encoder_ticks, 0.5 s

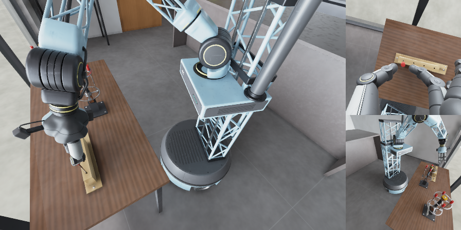R joints 25 51 74 116 106 -51 -32, 634 314 959, 26 15 -95, 48 -88 0, 28, tips 0 -27 176, 30 124 157, 0 25 178, -30 124 157. Torso joints 472. Base. Camera 396 605 1422, -18 -64 -75, -98 21 5
2328,2626,2891,3371,3250,1464,1685,28,0,-27,176,30,124,157,0,25,178,-30,124,157,472,0,0,2048

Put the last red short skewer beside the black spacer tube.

2310,2641,2862,3371,3220,1479,1706,28,0,-27,176,30,124,157,0,25,178,-30,124,158,472,0,0,2048
